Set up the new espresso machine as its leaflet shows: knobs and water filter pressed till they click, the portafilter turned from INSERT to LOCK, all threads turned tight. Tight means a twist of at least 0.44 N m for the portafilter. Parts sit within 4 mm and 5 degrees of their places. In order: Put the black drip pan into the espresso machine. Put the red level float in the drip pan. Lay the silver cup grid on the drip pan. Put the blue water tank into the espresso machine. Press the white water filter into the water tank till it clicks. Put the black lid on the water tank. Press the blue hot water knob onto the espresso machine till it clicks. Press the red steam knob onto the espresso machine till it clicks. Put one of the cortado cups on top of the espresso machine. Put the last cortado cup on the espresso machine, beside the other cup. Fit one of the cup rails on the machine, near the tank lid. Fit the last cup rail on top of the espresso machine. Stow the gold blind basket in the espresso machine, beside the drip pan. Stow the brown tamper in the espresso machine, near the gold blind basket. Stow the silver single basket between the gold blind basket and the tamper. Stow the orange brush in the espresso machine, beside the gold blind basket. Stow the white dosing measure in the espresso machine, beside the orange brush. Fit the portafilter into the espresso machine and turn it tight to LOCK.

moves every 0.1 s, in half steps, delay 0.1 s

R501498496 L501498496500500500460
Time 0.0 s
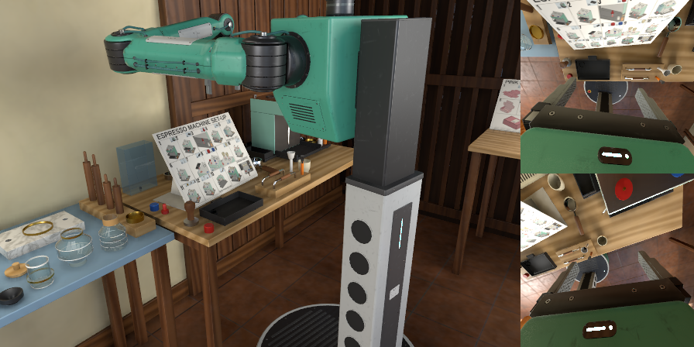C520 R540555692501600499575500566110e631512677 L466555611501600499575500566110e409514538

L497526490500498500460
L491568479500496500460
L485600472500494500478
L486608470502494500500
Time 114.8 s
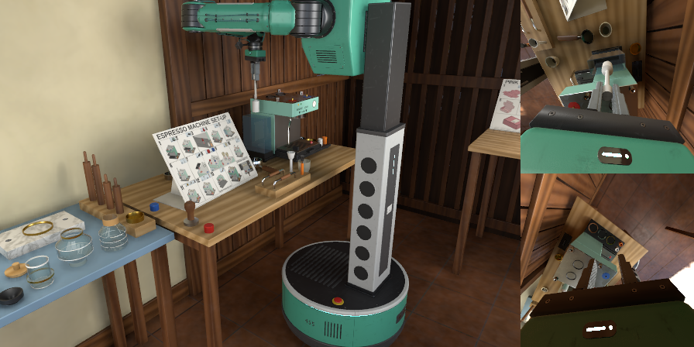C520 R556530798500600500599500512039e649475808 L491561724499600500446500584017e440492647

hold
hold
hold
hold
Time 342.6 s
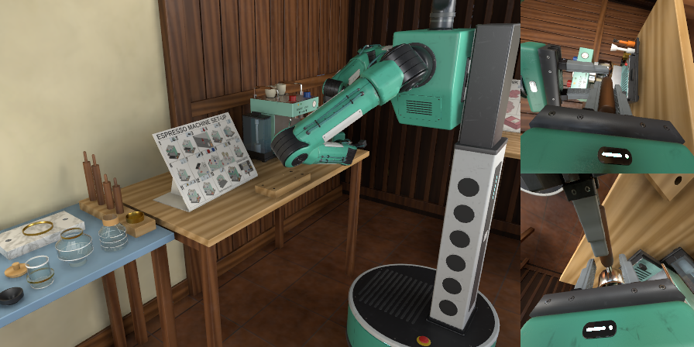C520 R568612680497597526401500489043e623537740 L570616673489502599500600498024e522586550

R515418492500502500500
R531416512498506500500
R547424540494510499500
R561438560492514499500e586466551
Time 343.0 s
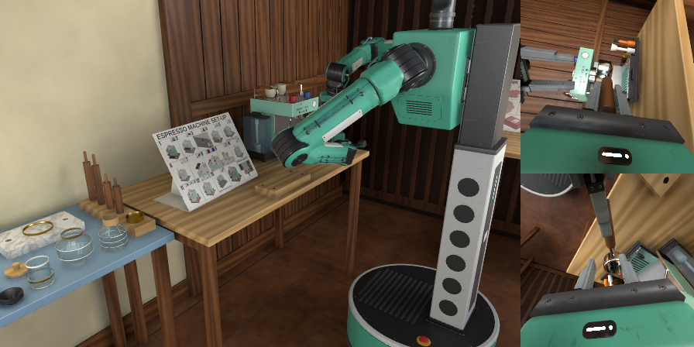C520 R573596683498597524400499493043e629528744 L570616673489501599500600499024e522586550

R569448573492518499500e602468553
R569448575492518499500
R569450573492518499500
R569448573492518501500
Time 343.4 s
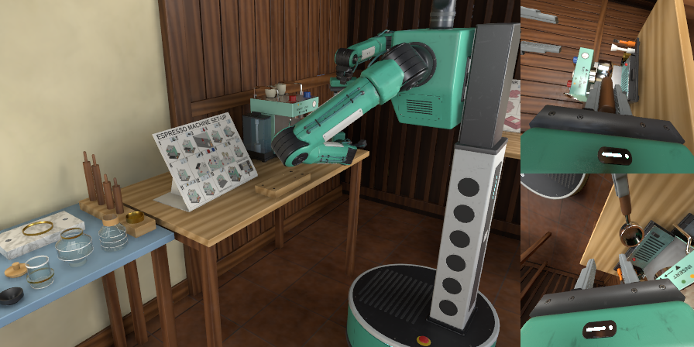C520 R585586696500598519400500504043e645523752 L571616673489502599500600498024e522586550

R569448575492518501500
R567448575492516501500
R567450573492516499500
R567450573492518499500
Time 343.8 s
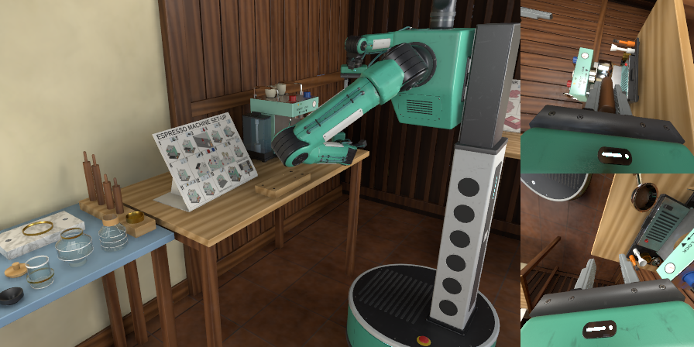C520 R599576712501599512401499516043e671521759 L571616673489502599500600498024e522586550

R565448573492518501500e615492497
R565448571492518501500e606492489
R565448571494518501500
R565448571494518501500
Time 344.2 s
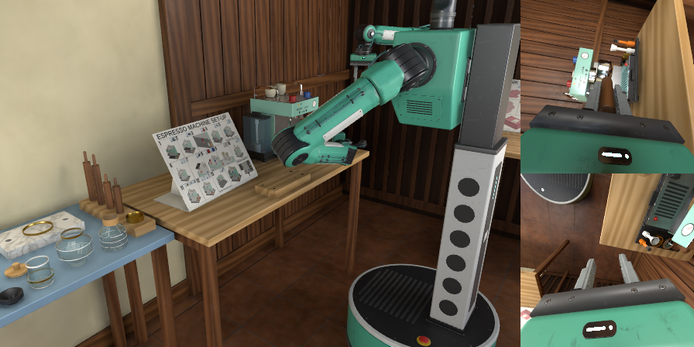C520 R615564730501600505405500531043e701520758 L571616673489502599500600498024e522586550

R558452566494516503500
R551460555494512503500
R536472537496508501500 L489506509
R516486514 L468520530
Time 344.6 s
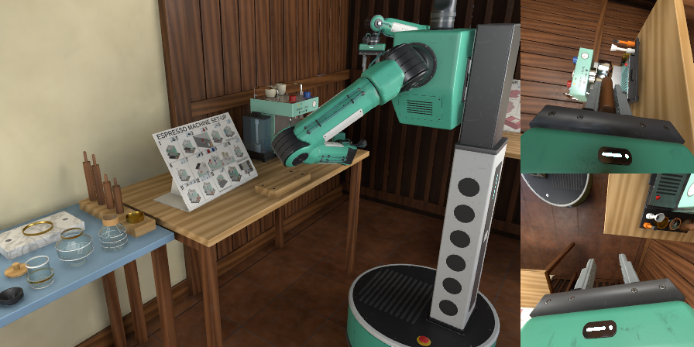C520 R625556741499600500408499539043e714521755 L571616674489502599500600498024e522586550

L451526550504500501500e496502534
L444522559e495498542
L444514561e494496544
L448508562e496496544
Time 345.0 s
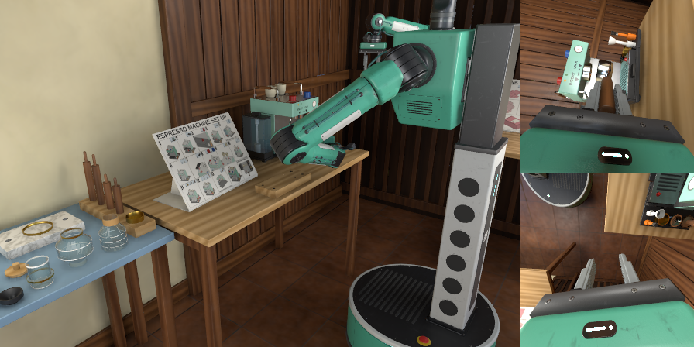C520 R625555743500600500408500540043e716522754 L560622685489501599500600499024e521586556

R502498496 L451500564e496496546
L453490569e498496550
L457486565e498494550
L464480562e500492548
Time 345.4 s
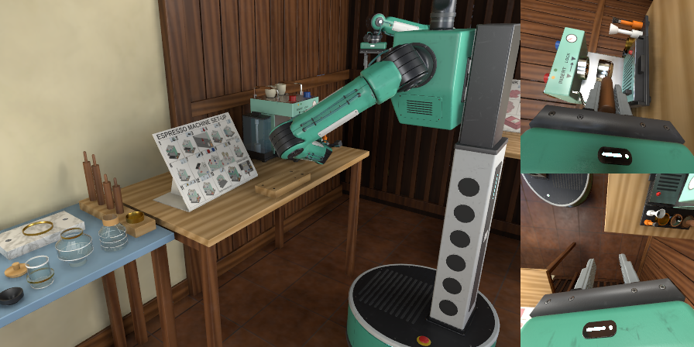C520 R626555742500600500408500540043e716522754 L550623699489501599500600499024e520585565

L473478551504500501500e501494542
L481480540e502496534
L488482529e501496526
L491476523
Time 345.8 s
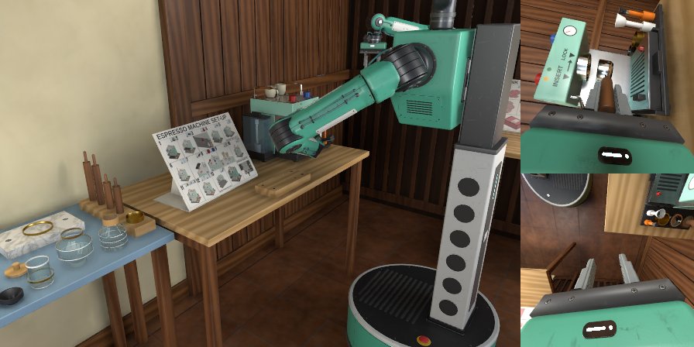C520 R626555743500600500408500540043e716522754 L544619710489500599500600500024e519583575

L492478517
hold
hold
hold
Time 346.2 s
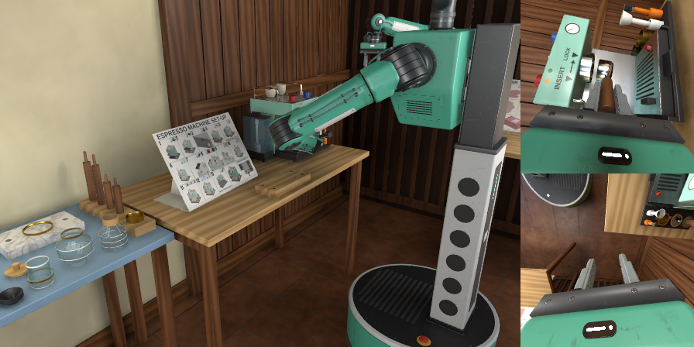C520 R626555743500600500408500540043e716522754 L543617713489500599500600500024e519582577

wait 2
R499498494 L501494494
hold
R499496494
hold
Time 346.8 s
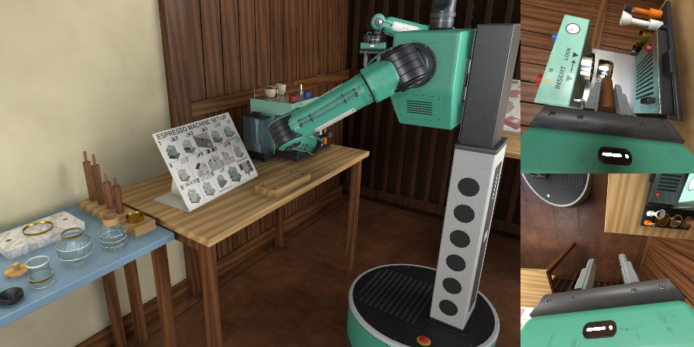C520 R625555742500600500408500540043e716522754 L543617713489500599500600500024e519582576

hold
hold
L502492498502500498500
L504488501
L504484502
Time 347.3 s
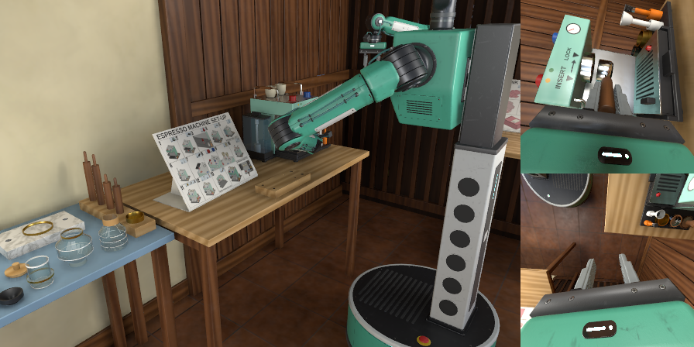C520 R625555742500600500408500540043e715522754 L543616713489500599501600500024e519582577

L504484501504500499500
L502484498
L500484498
R501498496 L498482498
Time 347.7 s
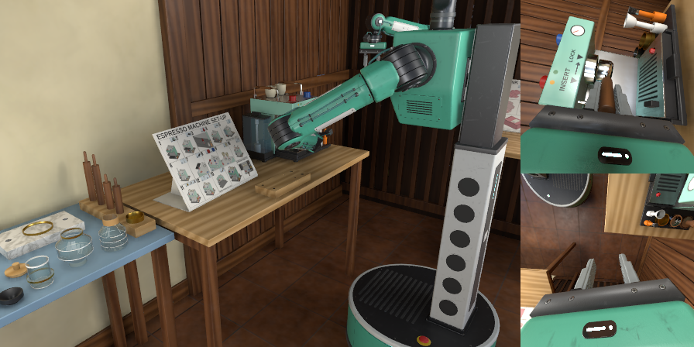C520 R625555742500600500408500540043e715522754 L544614713489500599502600500024e519581577

L500482498
L502482496
L502482496
L501482496
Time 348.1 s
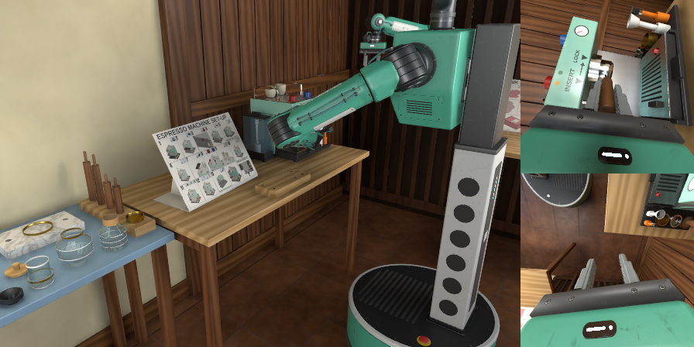C520 R625555742500600500408500540043e715522754 L544612713489501599502600500024e518580577

L502480496506500501500
L501496496502500500500
hold
hold
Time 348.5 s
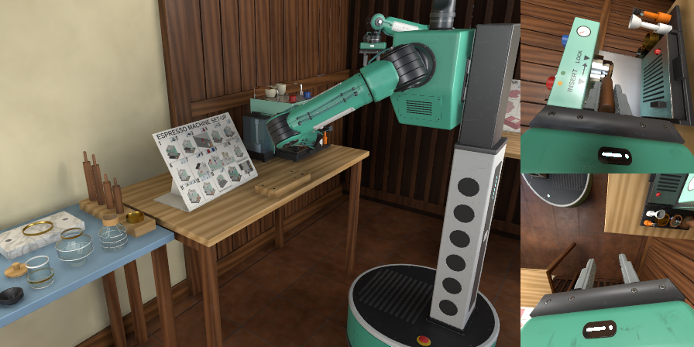C520 R625555742500600500408500540043e715522754 L543611713489500599502600500024e518579576

hold
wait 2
L510494499504488501500
L520494501506476501500
L528494504506470501500
